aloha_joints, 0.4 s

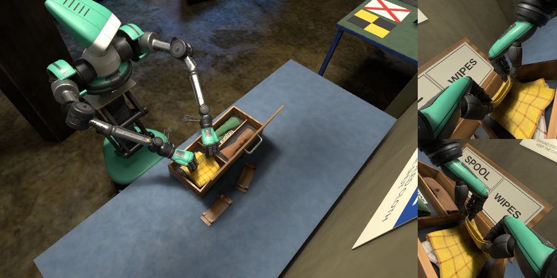R joints 112 18 -134 72 26 -11 99, 715 -36 913, 36 18 -92, 82 42 40, 0, tips 15 39 125, 18 53 126, 3 49 126, -13 47 121, -28 49 110. L joints 110 19 -137 63 32 6 89, 724 53 914, 32 -24 -92, -73 55 -40, 0, tips 14 -39 125, 19 -52 126, 4 -50 126, -12 -47 122, -27 -49 109. Torso joints 239. Base. Camera 1175 -483 2069, -36 44 -82, 75 66 2
[1.928, 0.324, -2.384, 1.104, 0.555, 0.098, 1.549, 0.00, 0.014, -0.039, 0.125, 0.019, -0.052, 0.126, 0.004, -0.050, 0.126, -0.012, -0.047, 0.122, -0.027, -0.049, 0.109, 1.948, 0.321, -2.335, 1.249, 0.458, -0.195, 1.725, 0.00, 0.015, 0.039, 0.125, 0.018, 0.053, 0.126, 0.003, 0.049, 0.126, -0.013, 0.047, 0.121, -0.028, 0.049, 0.110, 0.239, 0.000, 0.000, 0.000]

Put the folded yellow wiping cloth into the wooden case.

[1.991, 0.262, -2.547, 1.154, 0.574, 0.149, 1.632, 0.00, 0.017, -0.062, 0.115, 0.019, -0.038, 0.120, 0.005, -0.042, 0.122, -0.012, -0.047, 0.122, -0.028, -0.049, 0.109, 2.028, 0.228, -2.503, 1.304, 0.632, -0.173, 1.730, 0.00, 0.017, 0.063, 0.116, 0.020, 0.038, 0.120, 0.005, 0.041, 0.123, -0.013, 0.047, 0.121, -0.028, 0.049, 0.110, 0.239, 0.000, 0.000, 0.000]
